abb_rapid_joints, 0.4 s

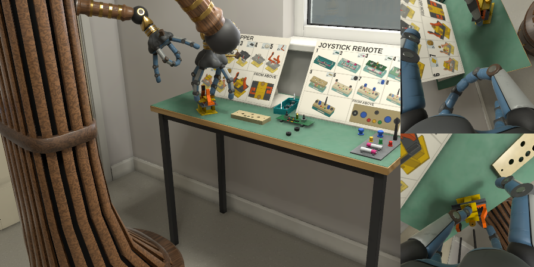R joints 23 38 -79 85 37 -92 -130, 613 19 83, 0 0 -100, -100 -10 0, 72, tips 0 3 177, 95 0 179, 0 95 179, -94 0 179. L joints 76 59 -108 95 86 -49 39, 656 286 147, 26 -56 -79, -91 -43 0, 0, tips 0 8 162, 131 0 169, 0 -9 162, -131 0 169. Torso joints 491. Base. Camera -637 -1315 629, 61 70 -37, 74 -67 -6
T_ROB_R: MoveAbsJ [22.6,37.7,-78.8,85.1,36.9,-92.5,-130.1], vmax, fine, tool0;
T_ROB_R: g_MoveTo 71.6;
T_ROB_R: Set_thumb [0.0,3.4,176.8];
T_ROB_R: Set_index [94.8,0.5,179.4];
T_ROB_R: Set_middle [-0.1,94.6,178.7];
T_ROB_R: Set_ring [-94.4,-0.4,178.5];
T_ROB_L: MoveAbsJ [75.7,59.0,-108.1,94.6,86.1,-48.8,38.9], vmax, fine, tool0;
T_ROB_L: g_MoveTo 0.0;
T_ROB_L: Set_thumb [0.0,7.9,162.1];
T_ROB_L: Set_index [131.2,-0.1,168.6];
T_ROB_L: Set_middle [-0.2,-8.6,162.1];
T_ROB_L: Set_ring [-130.9,0.0,168.7];
Set_torso [490.9];
Set_base [0.0,0.0,0.0];

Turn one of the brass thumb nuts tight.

T_ROB_R: MoveAbsJ [18.4,30.2,-66.8,84.4,27.8,-96.5,-86.3], vmax, fine, tool0;
T_ROB_R: g_MoveTo 74.7;
T_ROB_R: Set_thumb [0.0,0.0,178.6];
T_ROB_R: Set_middle [-0.1,93.8,179.3];
T_ROB_R: Set_ring [-94.7,-0.4,178.5];
T_ROB_L: MoveAbsJ [75.6,59.1,-108.0,94.5,86.2,-48.9,38.8], vmax, fine, tool0;
T_ROB_L: Set_thumb [0.0,6.6,161.1];
T_ROB_L: Set_index [131.3,-0.1,168.5];
T_ROB_L: Set_middle [-0.2,-5.6,160.5];
T_ROB_L: Set_ring [-130.8,0.0,168.7];
Set_base [0.0,-0.1,0.0];
